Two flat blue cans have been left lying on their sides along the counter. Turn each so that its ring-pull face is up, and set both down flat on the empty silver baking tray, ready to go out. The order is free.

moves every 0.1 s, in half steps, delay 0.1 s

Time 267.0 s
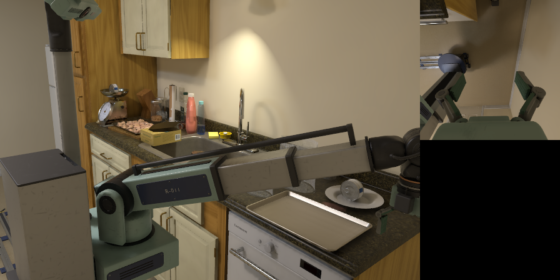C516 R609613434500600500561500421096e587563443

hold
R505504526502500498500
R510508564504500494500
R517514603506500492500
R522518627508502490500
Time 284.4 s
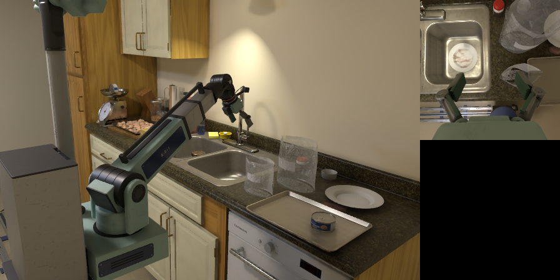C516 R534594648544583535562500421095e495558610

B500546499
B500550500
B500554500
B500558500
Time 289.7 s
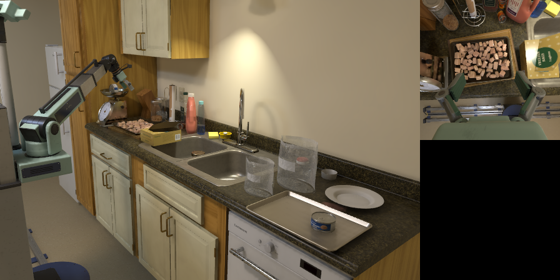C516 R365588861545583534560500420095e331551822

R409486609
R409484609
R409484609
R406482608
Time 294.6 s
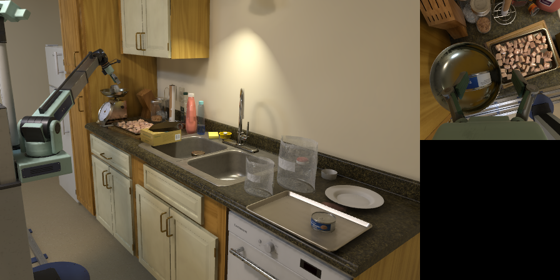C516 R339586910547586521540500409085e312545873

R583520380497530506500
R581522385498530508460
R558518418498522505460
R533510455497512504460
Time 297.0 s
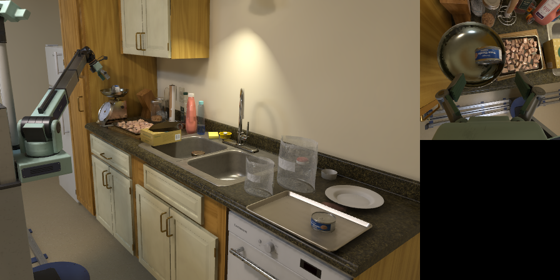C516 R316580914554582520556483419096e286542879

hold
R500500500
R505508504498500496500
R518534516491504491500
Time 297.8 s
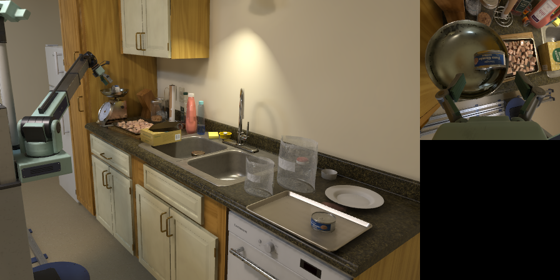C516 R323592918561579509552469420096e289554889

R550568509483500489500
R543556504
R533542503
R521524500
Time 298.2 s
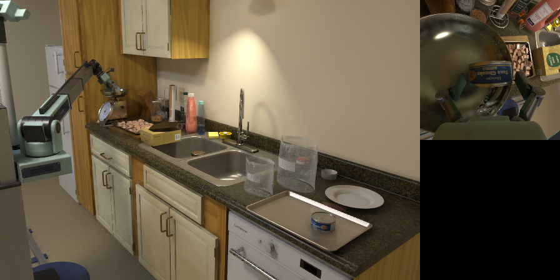C516 R330602920565576503550461423096e293564893

hold
hold
R500500500500500500460
R500500500500500500460
R500500500500500500460
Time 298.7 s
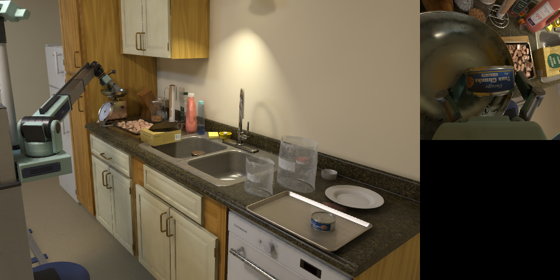C516 R332603920565576503550461423096e294565893

hold
R500500500500500500490
R500500500500500500490
R500500500500500500490
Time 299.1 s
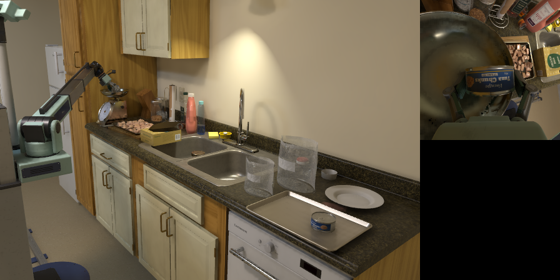C516 R332603920565576503550461423083e294565893

hold
hold
hold
hold
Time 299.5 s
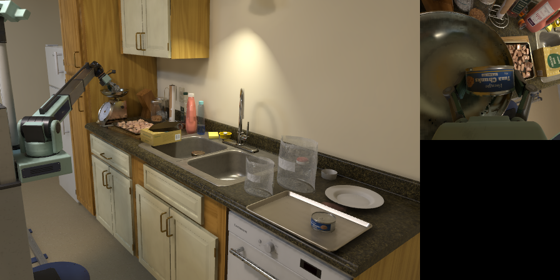C516 R332603920565576503550461423083e294565893

R500470500504500503500
R502438495507502505500
R511406478516510512500
R521394455521518518500
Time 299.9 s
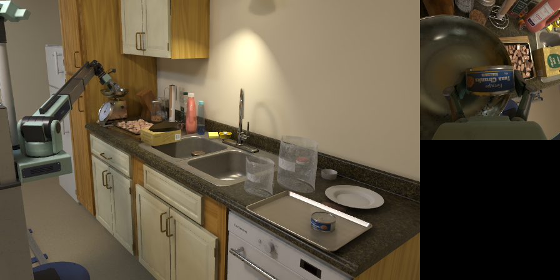C516 R332597919563577505550464422083e296557892

R541414425525524521500
R560440401528528521500
R573472388529530521500
R580490384529532521500
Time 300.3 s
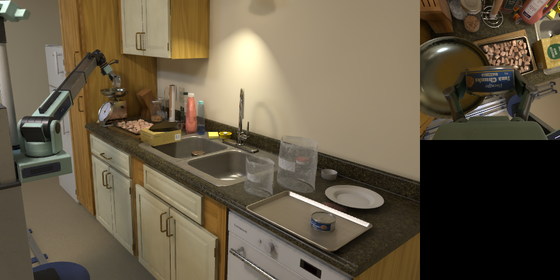C516 R339584907555583508542481411083e308544876

R582502383526532518500
R582508383520532516500
R584512382511532512500
R584516382503532510500
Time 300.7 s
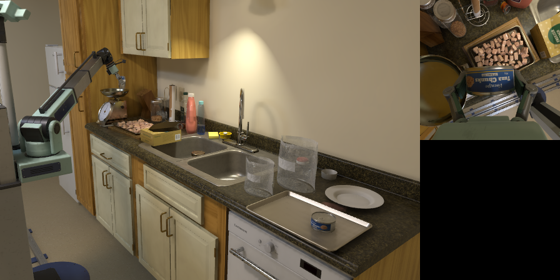C516 R353584888547587511526499403083e324544856

R584518382500532509500
R585520384499532510500
R584520382499532510500
R585522384499532510500
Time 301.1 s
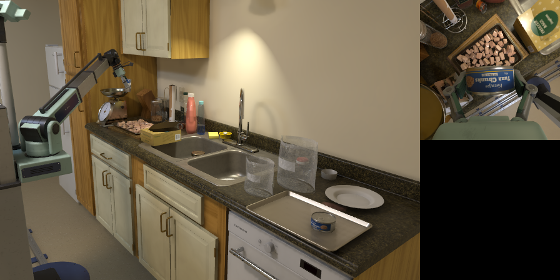C516 R367587868543590504508500400083e338546842

R585522384499532512500
R586522385501532511500
R586524385501532511500
R586524385501534511500
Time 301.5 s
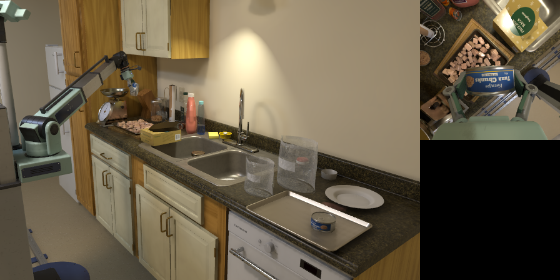C516 R382591849537593496489500401083e354548828

R586526385502534512500
R586526385502534512500
R587526387504534512500
R587526387504536512500
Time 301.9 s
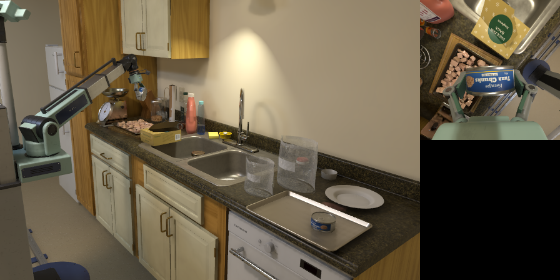C516 R397596830529595491470500405083e370552813

R586526390505536513500
R588526389505536513500
R588526389507534512500
R587524387508534511500
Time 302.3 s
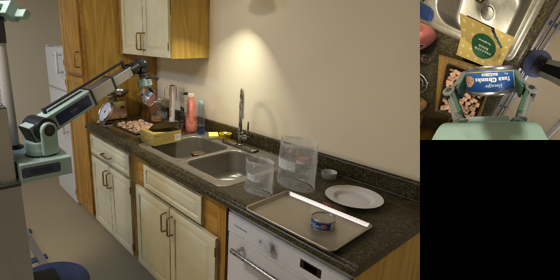C516 R412600811520597489451500413083e388555798

R587524387508536511500
R582522394508534511500
R559516425507524508500
hold
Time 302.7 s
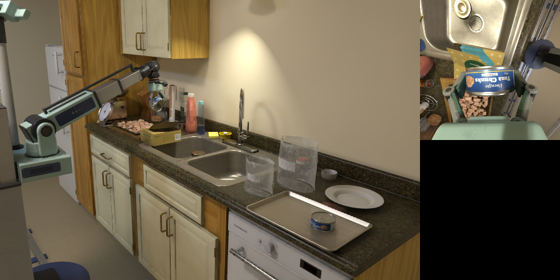C516 R426605793511599491435500424083e404557782

R509500486500504500500
hold
hold
R500498500
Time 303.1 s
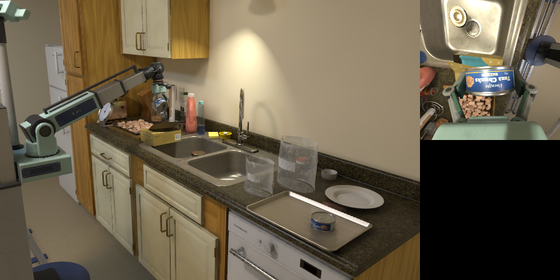C516 R428605790510599491432500426083e405558780

R504500495500502500500
R528506464505512504500
R556512427508524507500
R577516399512532509500
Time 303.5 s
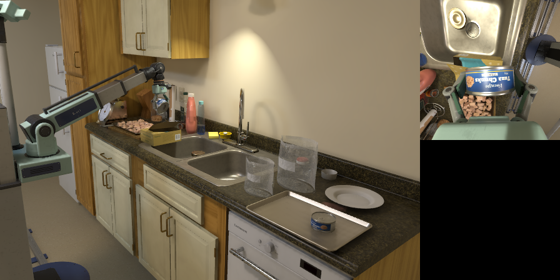C516 R432606786507599492428500430083e409558776

R584516386512536509500
R584514386512536509500
R583512385514538509500
R582510383514538509500
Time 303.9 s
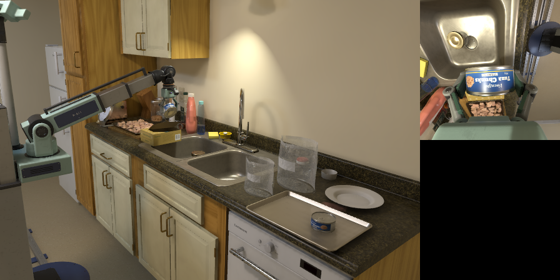C516 R447609767501600499415500447083e425560756

R581508381515538508500
R581506381515538506500
R580506379516538505500
R578504380516538505500
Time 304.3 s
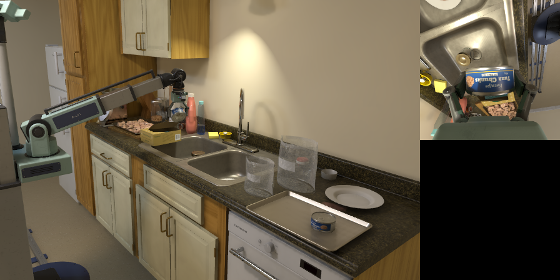C516 R460610747497600509406500467083e439561735

R577502378518536504500
R578500378517538502500
R577498377517538502500
R575496378516538500500
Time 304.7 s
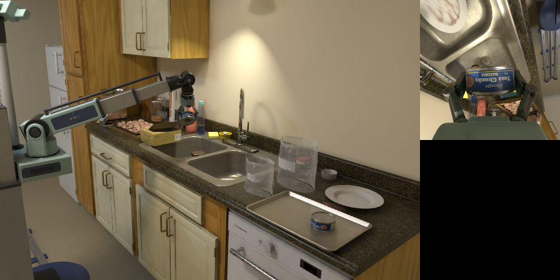C516 R474611727498598520401500489083e451562712

R575494378516538500500
R574494376518538499500
R574494376517538498500
R576494375519538497500
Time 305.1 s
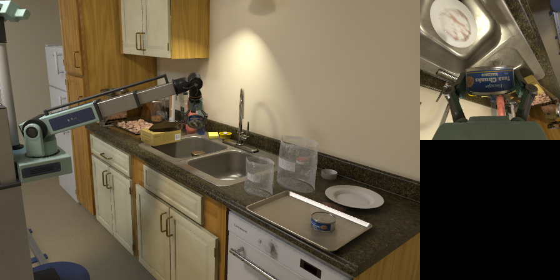C516 R486610706503596529401500511083e461563689

R574492376518538495500
R573492374518538495500
R573494374515538494500
R573494374515538494500
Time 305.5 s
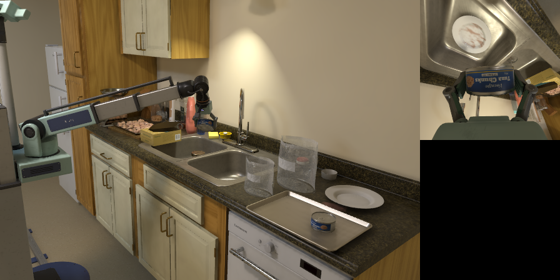C516 R499609686513592537405500532083e468563667

R573494374514538492500
R573492374516538491500
R572492372515538490500
R572494372515540490500
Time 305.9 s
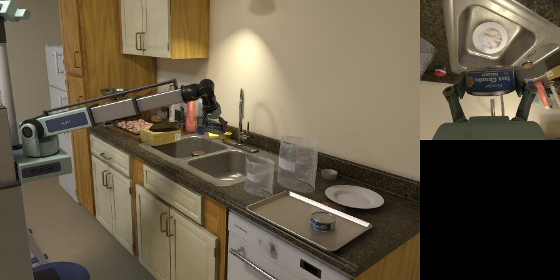C516 R512608665525587541415500552083e474564646

R572496372514540488500
R572496372512538489500
R572496372511538487500
R572498372511538487500
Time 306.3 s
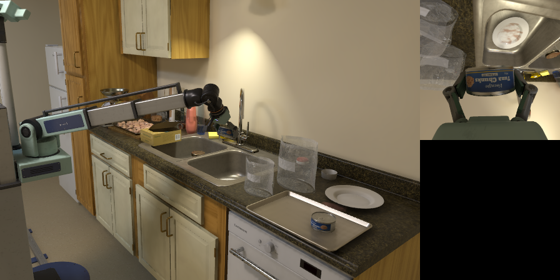C516 R524607643540582541428500570083e478566628

R572500372511538487500
R572502372509538486500
R574504371509538486500
R572508372506536485500
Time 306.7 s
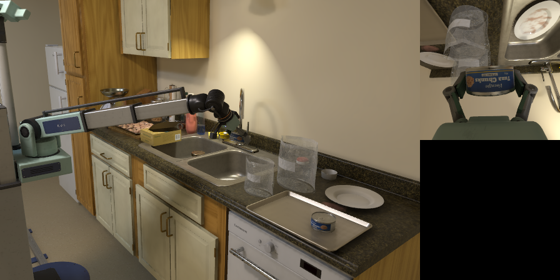C516 R537608622554576535445500584083e483569611

R572512372506536485500
R573516374506536485500
R573524374506538485500
R572534377504538486500
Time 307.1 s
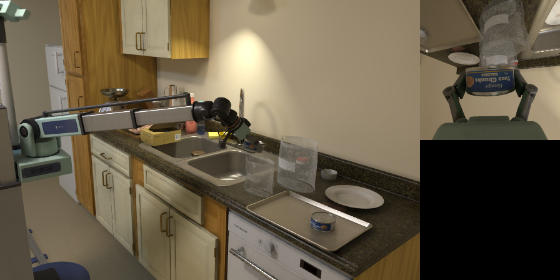C516 R549610601566570526464500593083e489575597

R572544381504536486500
R572558388501536486500
R567574398501536486500
R563592414501536486500
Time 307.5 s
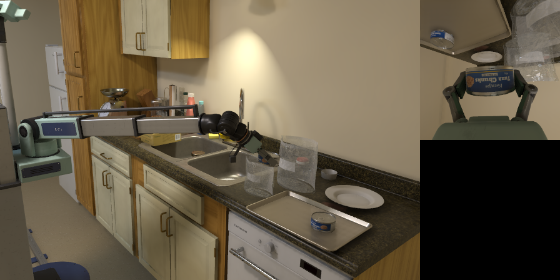C516 R562619582576564512484500599083e496586586

R555608429500536487500
R543616449500534487500
R530620468499532489500
R518610483500526491500
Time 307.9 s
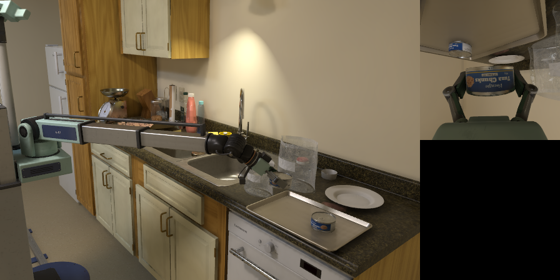C516 R570638572581558497504500600083e501605585

R509592495499518494500
R504560500
hold
R500508500500502500500
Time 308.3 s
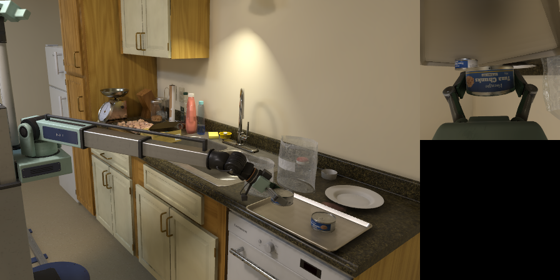C516 R571650571582556490512500599083e502618587

hold
hold
hold
R498516501
R498536501
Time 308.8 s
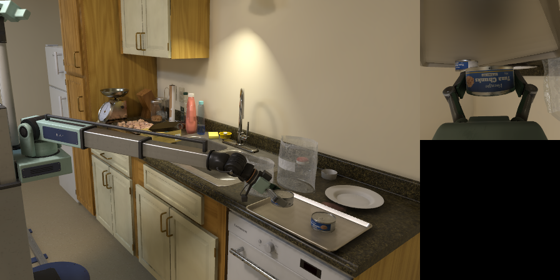C516 R571651571582556490513500599083e502618588

R500548500
R500548500
R500538500
R500528500
